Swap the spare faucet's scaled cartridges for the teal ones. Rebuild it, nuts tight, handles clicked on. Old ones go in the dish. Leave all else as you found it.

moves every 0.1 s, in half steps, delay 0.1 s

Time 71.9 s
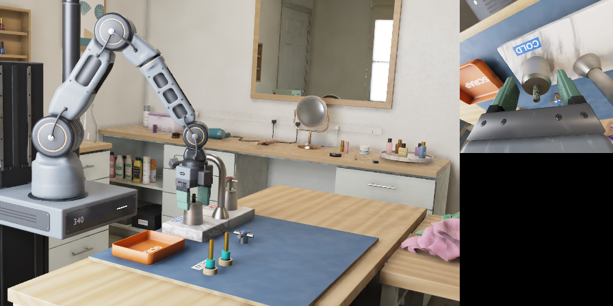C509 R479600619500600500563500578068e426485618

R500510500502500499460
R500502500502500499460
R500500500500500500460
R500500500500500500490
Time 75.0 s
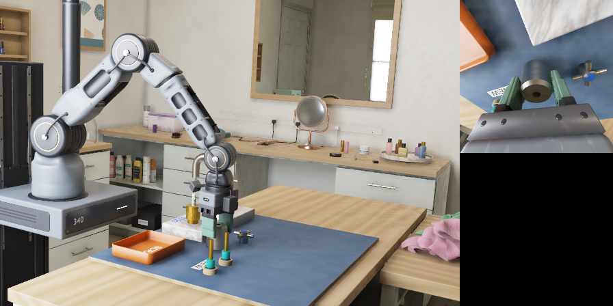C509 R497609589500600500563500578051e441498603

hold
hold
hold
hold
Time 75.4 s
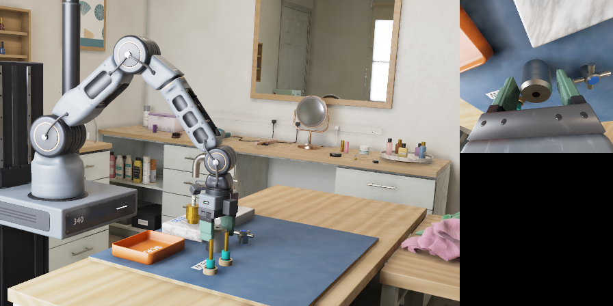C509 R497609589500600500563500578068e442498604

R500502500
hold
R500500500
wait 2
R500484500
R500464500
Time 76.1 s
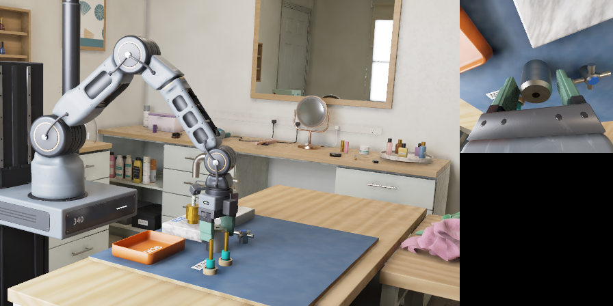C509 R497609589499600500563500578068e441498604

R497442503500504500500
R493428510500508500486
R480432533500514500500
R467444558500520500500
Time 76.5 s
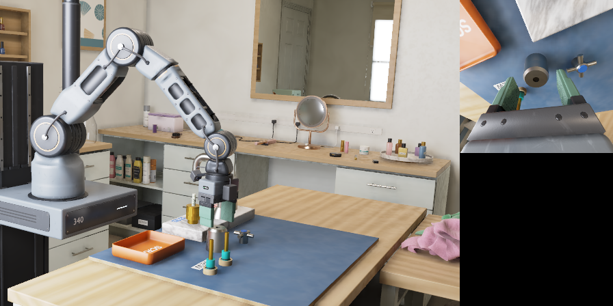C509 R496596591500600500566500575068e433490607

R457460575500522500500
R453474582502522499500
R451482583502522499500
R454484578500520500500
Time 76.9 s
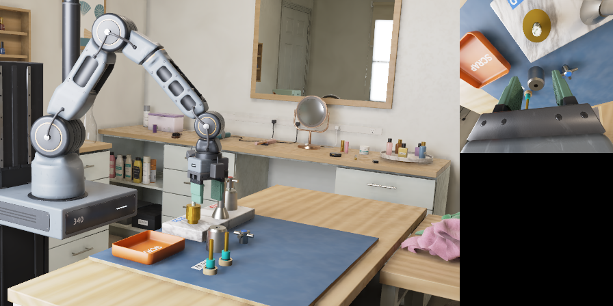C509 R487588607500600500578500563054e422483615

R464486563501516502500
R477492542502510501500
R489498520
R497498505500502500500
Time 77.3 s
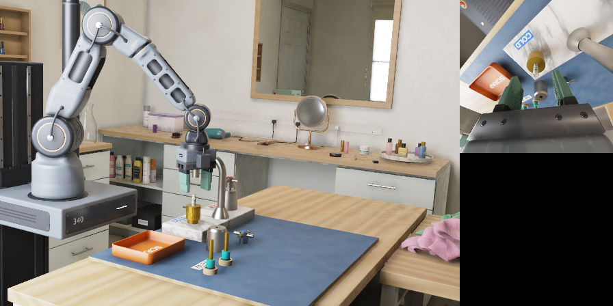C509 R480586619500600500584500555054e417480618

R500500500
hold
hold
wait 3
R500516500
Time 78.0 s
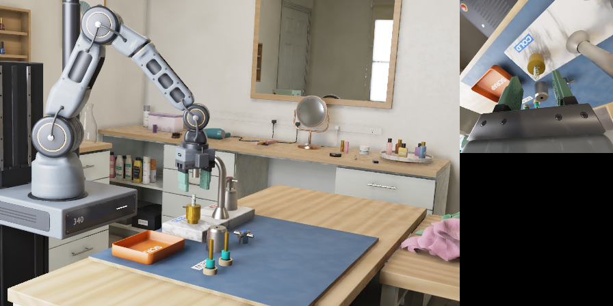C509 R480586619500600500584500554054e417480618

R500536500
R500554500
R500560500
R500554500
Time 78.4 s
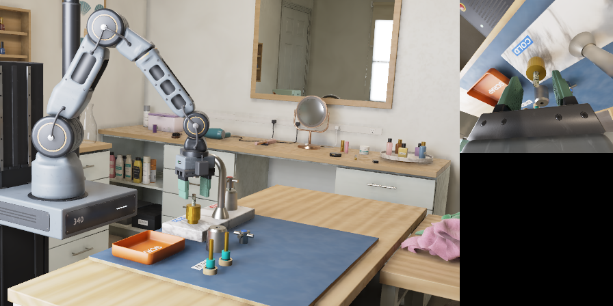C509 R480595619500600500584500554054e424483618

R500540500500498500460
R500522500500498500460
R500508500500500500460
hold
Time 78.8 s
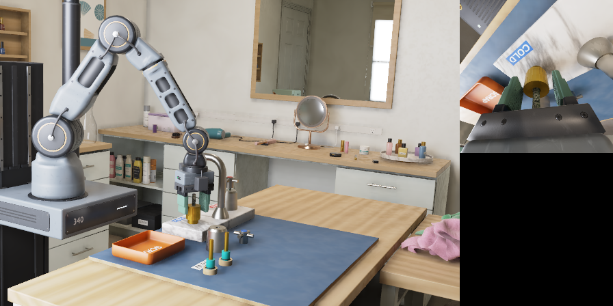C509 R480602619500600500583500555051e428486618

R499500498500500500460
R500500500502500499460
hold
hold
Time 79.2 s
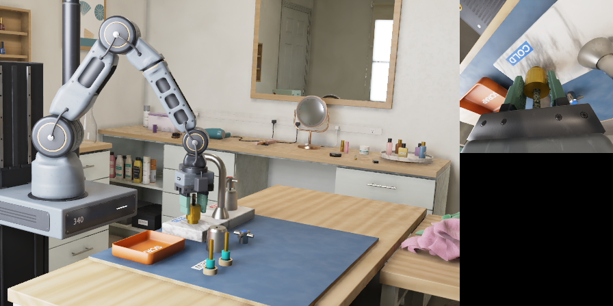C509 R480602619500600500584500555039e428486618

hold
hold
R500500500500456500500
R502500499500412500500
R502500499500394500500
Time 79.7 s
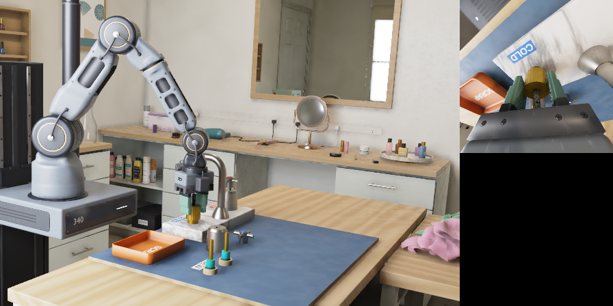C509 R479602619499600500563500578039e428486618

R502500499500394500500
R502500499500392500500
R502500499500394500500
R502500501500394500500
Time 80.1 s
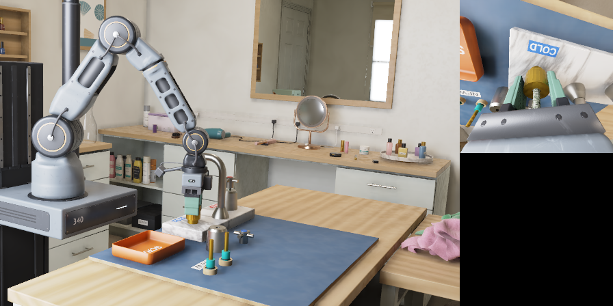C509 R479602619499600500489500599039e428486618

R502500501500392500500
R502500501500392500500
R502500501500394500500
R501500502500394500500
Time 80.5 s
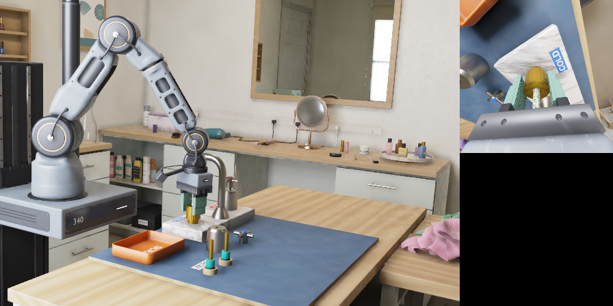C509 R480602618500600500421500562039e428486618

R501500502500392500500
R501500502500394500500
R501500502500394500500
R501500502500394500500
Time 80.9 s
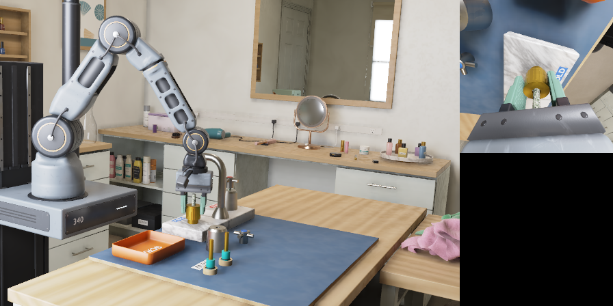C509 R480602618500600500401500487039e428486618

R501500502499392498500
R501500502499392498500
R501500502500394500500
R499500502500394500500
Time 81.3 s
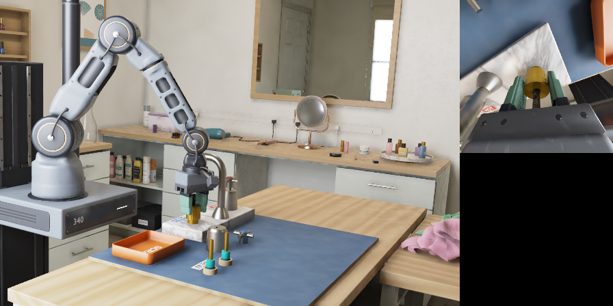C509 R480602618500600500440500420039e428486618

R499500502500402500500
R499500502500436500500
hold
R498500501500496500500
